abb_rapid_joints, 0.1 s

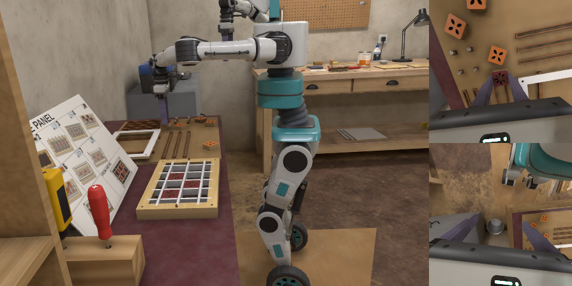R joints 135 54 -100 124 -54 98 -110, 310 -208 281, 0 0 -100, 0 100 0, 128. L joints 93 28 -102 79 95 -80 63, 535 152 51, 0 0 -100, -21 98 0, 43. Torso joints 386. Base. Camera -19 1447 450, 23 -91 -35, -97 -23 -5
T_ROB_R: MoveAbsJ [134.7,54.0,-99.9,123.8,-53.7,97.7,-110.0], vmax, fine, tool0;
T_ROB_R: g_MoveTo 128.0;
T_ROB_L: MoveAbsJ [93.0,28.0,-102.3,79.4,94.9,-79.7,62.6], vmax, fine, tool0;
T_ROB_L: g_MoveTo 43.4;
Set_torso [386.5];
Set_base [0.0,0.0,0.0];

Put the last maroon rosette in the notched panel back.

T_ROB_R: MoveAbsJ [134.7,53.9,-99.9,123.8,-53.6,97.7,-109.9], vmax, fine, tool0;
T_ROB_L: MoveAbsJ [95.1,33.2,-101.5,84.9,95.4,-81.6,62.9], vmax, fine, tool0;
T_ROB_L: g_MoveTo 33.6;
